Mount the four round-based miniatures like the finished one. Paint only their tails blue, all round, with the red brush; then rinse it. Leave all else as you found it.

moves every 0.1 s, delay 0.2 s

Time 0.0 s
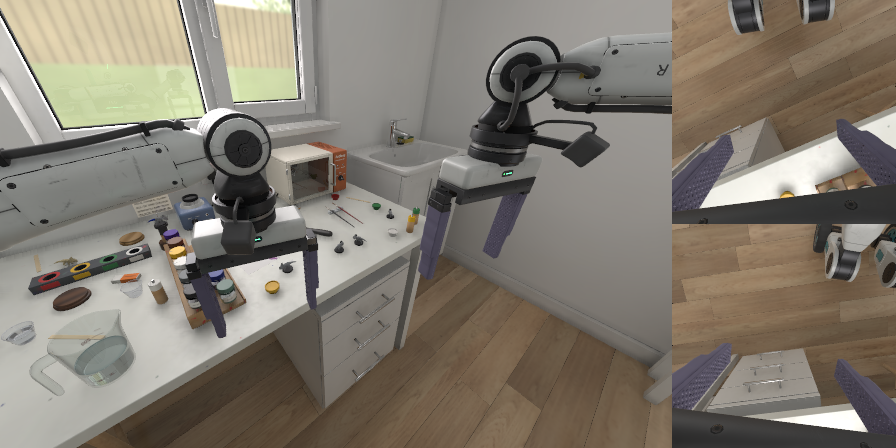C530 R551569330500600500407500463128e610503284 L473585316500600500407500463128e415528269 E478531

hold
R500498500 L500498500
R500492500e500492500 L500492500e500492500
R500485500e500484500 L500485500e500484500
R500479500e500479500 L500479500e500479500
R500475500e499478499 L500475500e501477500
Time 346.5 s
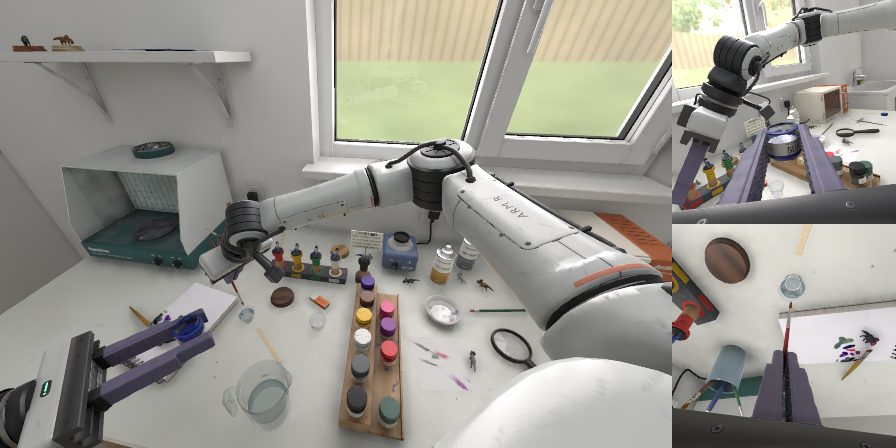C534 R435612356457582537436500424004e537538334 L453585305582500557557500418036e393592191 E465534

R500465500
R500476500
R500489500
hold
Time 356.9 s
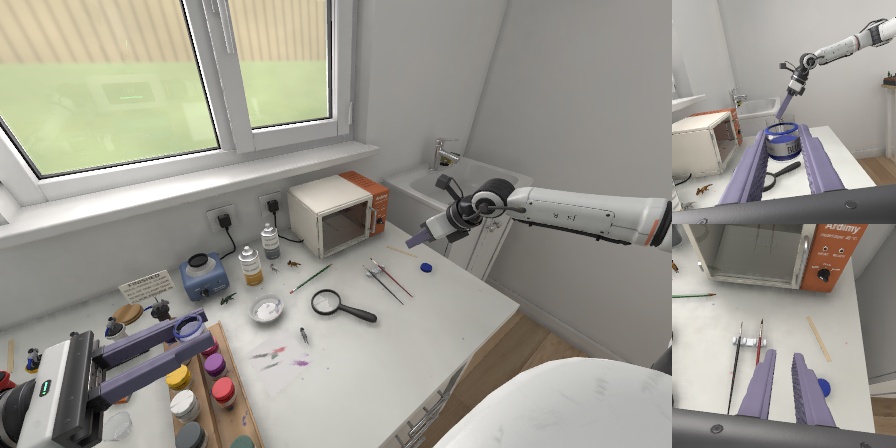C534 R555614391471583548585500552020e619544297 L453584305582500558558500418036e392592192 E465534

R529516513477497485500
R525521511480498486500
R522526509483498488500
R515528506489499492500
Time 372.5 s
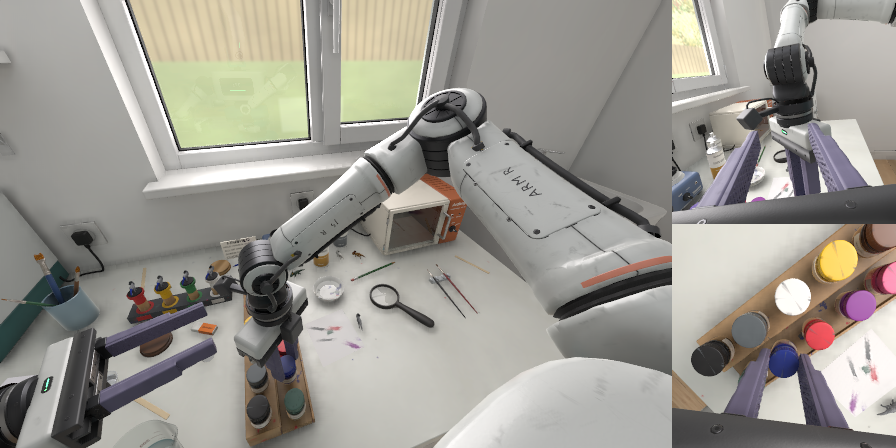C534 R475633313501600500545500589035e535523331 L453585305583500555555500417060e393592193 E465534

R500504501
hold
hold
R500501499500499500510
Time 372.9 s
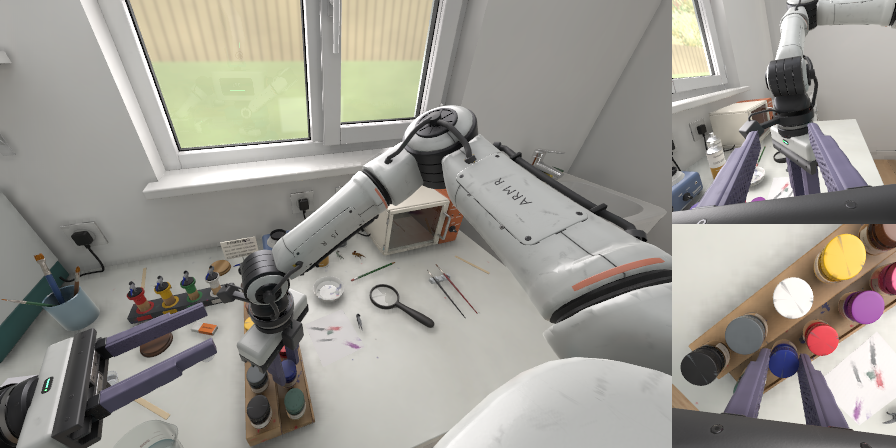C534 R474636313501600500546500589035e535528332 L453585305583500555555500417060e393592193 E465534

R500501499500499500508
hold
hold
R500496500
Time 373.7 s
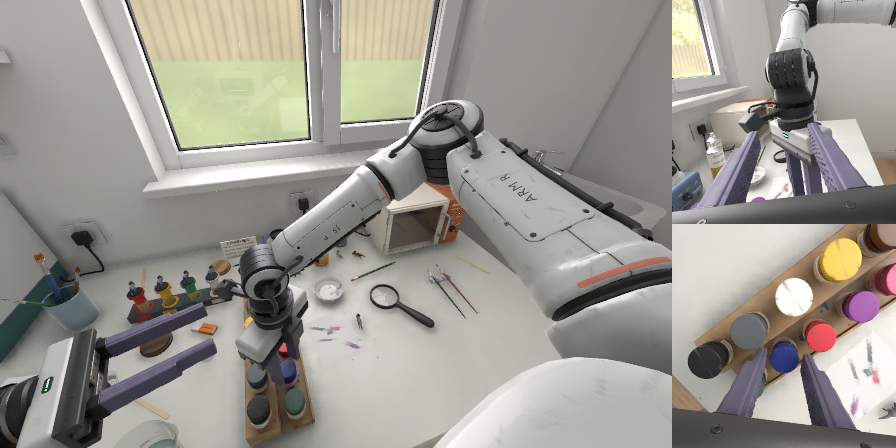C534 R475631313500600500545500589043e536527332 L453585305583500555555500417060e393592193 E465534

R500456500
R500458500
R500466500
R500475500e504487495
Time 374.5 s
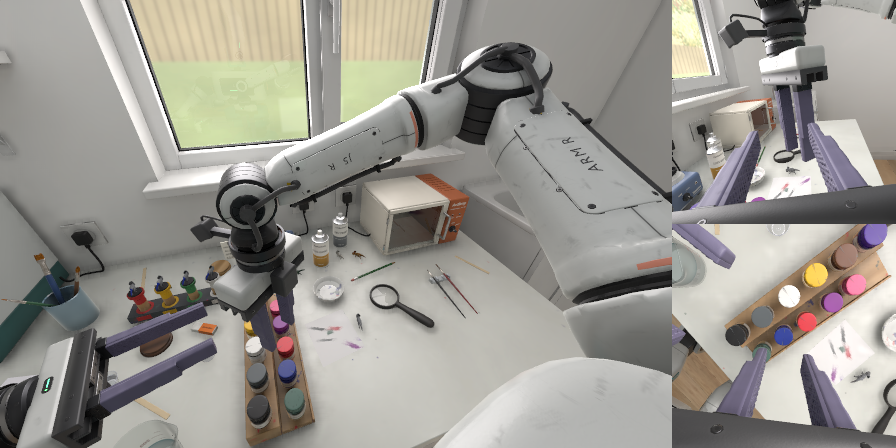C534 R475603313500600500545500589043e544512329 L453585305583500555555500417060e393592193 E465534

hold
hold
hold
hold
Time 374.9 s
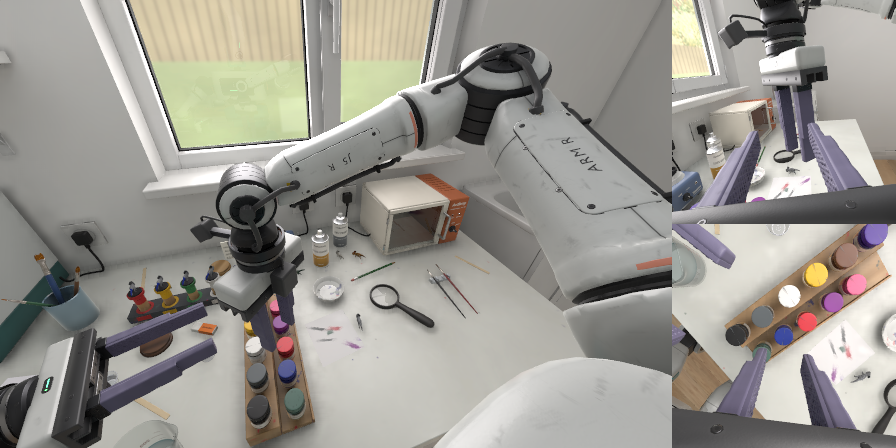C534 R475603313500600500545500589043e544512329 L453585305583500555555500417060e393592193 E465534

hold
hold
hold
hold
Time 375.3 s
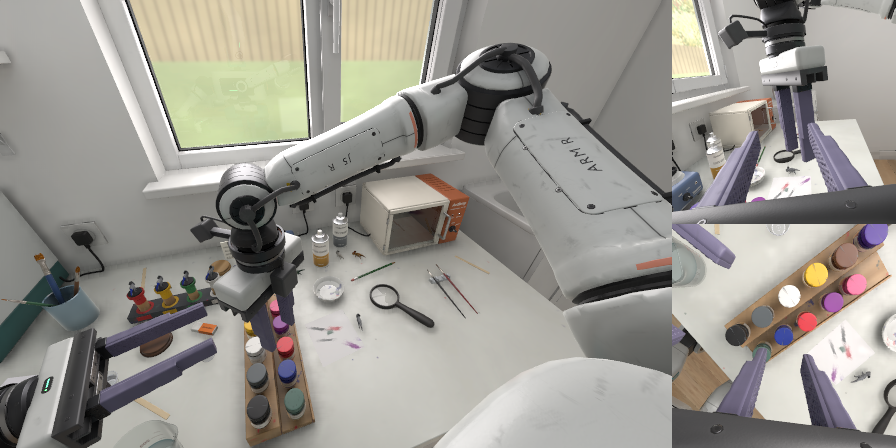C534 R475603313500600500545500589043e544512329 L453585305583500555555500417060e393592193 E465534

hold
hold
hold
hold
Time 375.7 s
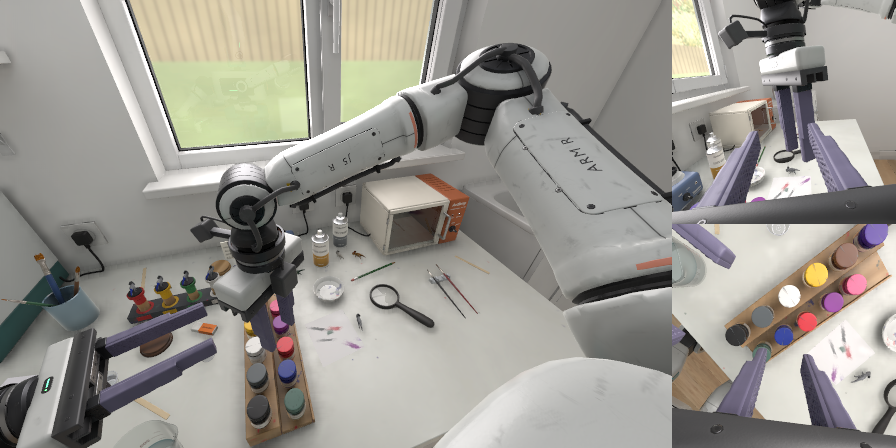C534 R475603313500600500545500589043e544512329 L453585305583500555555500417060e393592193 E465534

hold
hold
hold
hold
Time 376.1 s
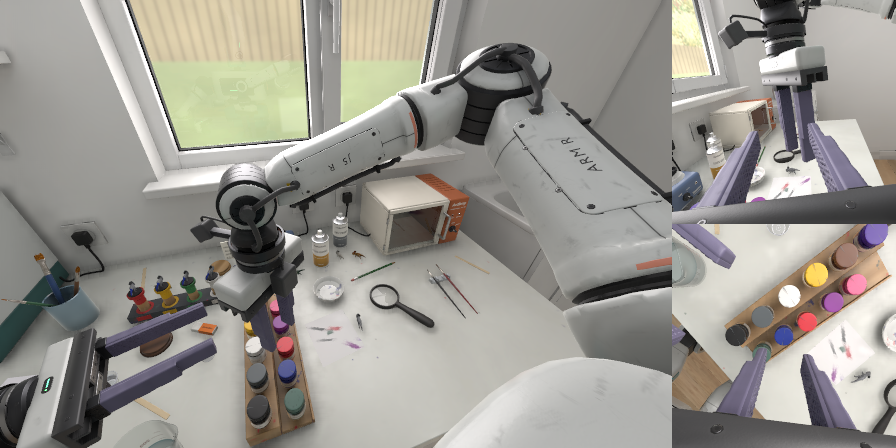C534 R475603313500600500545500589043e544512329 L453585305583500555555500417060e393592193 E465534

done
